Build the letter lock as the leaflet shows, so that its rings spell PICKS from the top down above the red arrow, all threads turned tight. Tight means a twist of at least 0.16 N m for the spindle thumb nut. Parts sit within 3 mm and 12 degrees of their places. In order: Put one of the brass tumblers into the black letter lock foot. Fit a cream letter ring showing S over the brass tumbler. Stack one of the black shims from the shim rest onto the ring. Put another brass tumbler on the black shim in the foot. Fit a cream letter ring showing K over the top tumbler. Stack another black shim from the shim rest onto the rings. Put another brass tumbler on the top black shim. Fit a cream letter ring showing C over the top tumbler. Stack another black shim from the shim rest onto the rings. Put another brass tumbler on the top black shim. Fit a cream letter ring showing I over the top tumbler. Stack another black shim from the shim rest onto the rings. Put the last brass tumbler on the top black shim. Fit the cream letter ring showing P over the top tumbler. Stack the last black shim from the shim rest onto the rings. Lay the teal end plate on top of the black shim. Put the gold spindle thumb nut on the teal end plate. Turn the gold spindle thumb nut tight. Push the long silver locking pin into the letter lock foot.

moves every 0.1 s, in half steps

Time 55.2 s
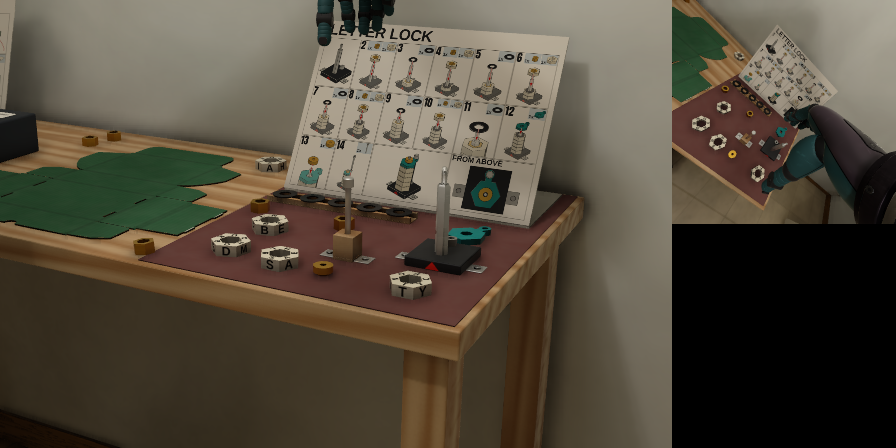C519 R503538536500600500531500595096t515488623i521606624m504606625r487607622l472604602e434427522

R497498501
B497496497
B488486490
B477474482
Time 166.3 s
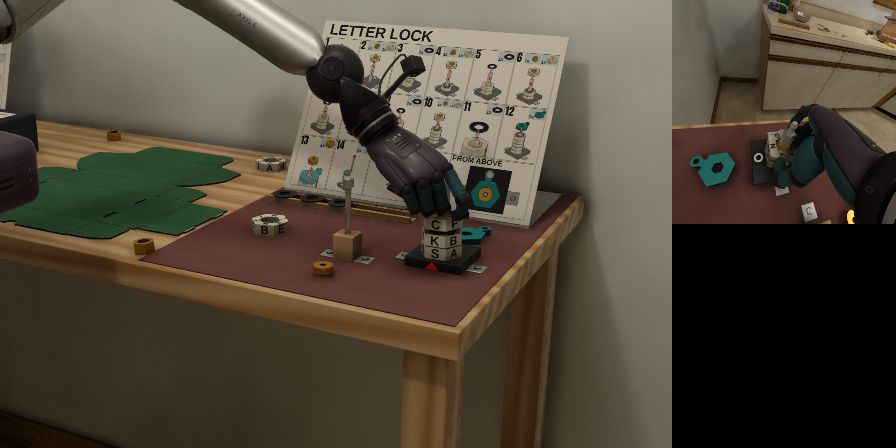C519 R537602553534592519555497416028t516518607i516576608m506545562r489543556l478542551e429513590

Rt500501500i500500501
Rt500498500i500502500
Rt499495503i499505503
Ri499505503
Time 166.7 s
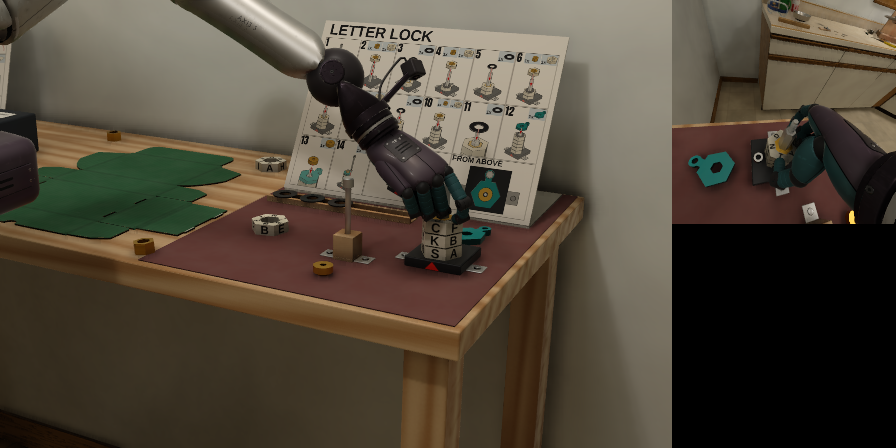C519 R537603553534592519555497416031t516516608i516578609m506545562r489543556l478542551e429514590

Rm500499504r500499504l501498502
Rm500498507l500499503
Rm500498507r500498507l501498505
Rm500500506
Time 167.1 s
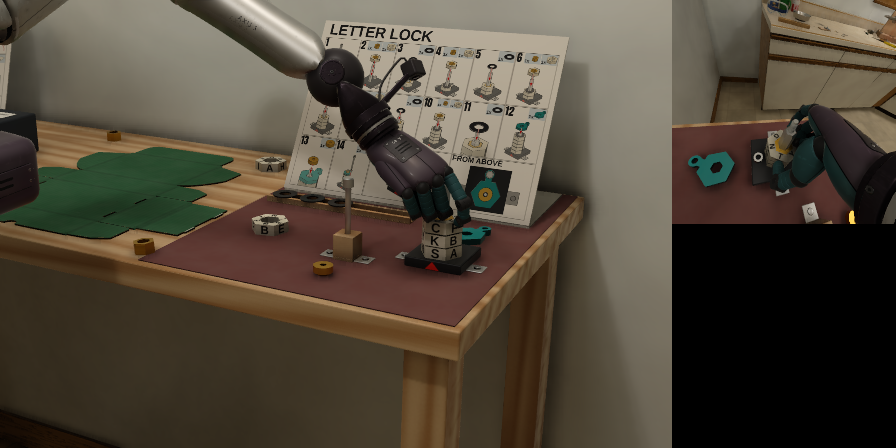C519 R537603553534592519555497416034t515513610i515581611m506543569r490541561l478540554e429514590

Rm500500505r500501503
Rr500500502l500500502
Rm500500502
Rr500499502l500500502
R499490497
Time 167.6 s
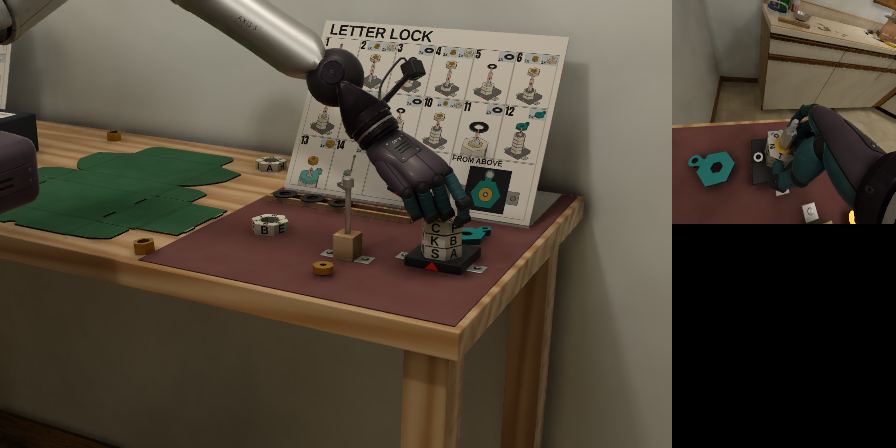C519 R537603553534592519555497416035t515513610i515581611m506543574r490541565l478539558e429514590

R499476497l501500501
R499450497l501500501
R498424499
R493402508500496500500t500503500i500497500
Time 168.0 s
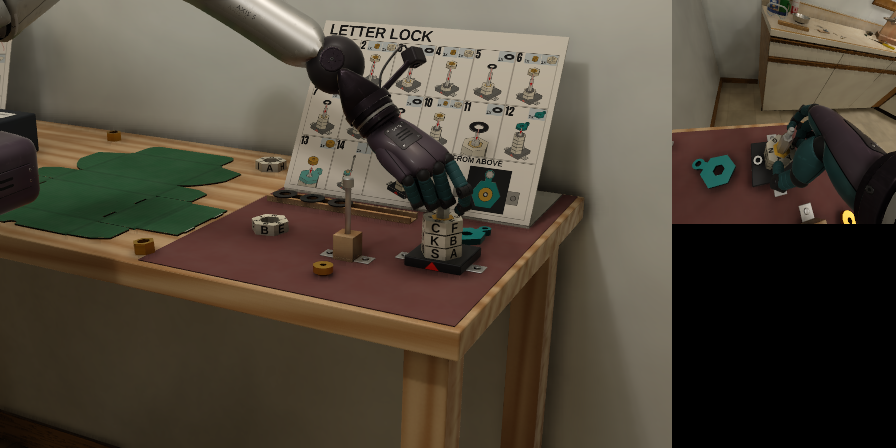C519 R537597553534592519555497416035t515513610i515581611m506543574r490540566l479539559e428510590

R481390523500486500500t501512499i502488498m500500498r500500498l500500499
R470400543499476502500t500504500i500496499m500501500r501500500l500499500
R459424558499464504500t501511498i502489497m500500498r500500498l500500498
R451456572499456504500t501497497i500504498m500500501r500500501l500500501
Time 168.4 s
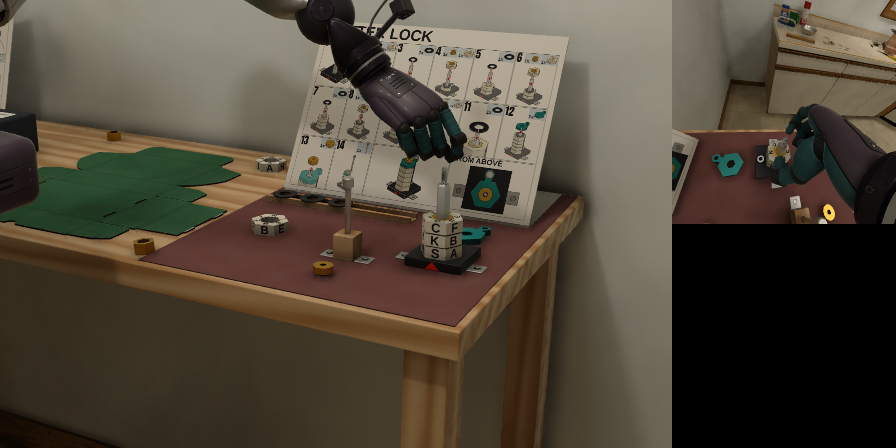C519 R534582559532592522563497422022t515521610i516573610m506544573r490540565l479539559e421498587

R449480579499452504500t501496497i500504498
R447496583499452504500
R447508585499450504500
R447518583497450503500
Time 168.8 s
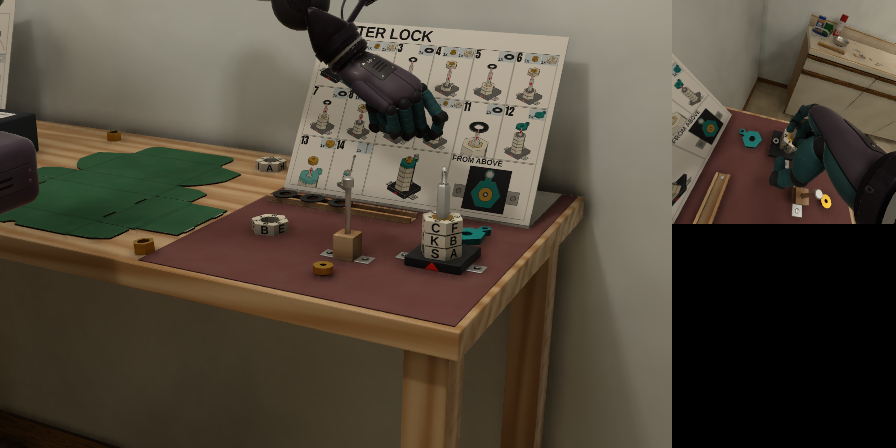C519 R526580572523593528581498441028t516517607i516577608m506544574r490540566l478539560e416486579

R447524583497450503500
R447530583497452501500
R445536584499452502500
R445542584499450502500
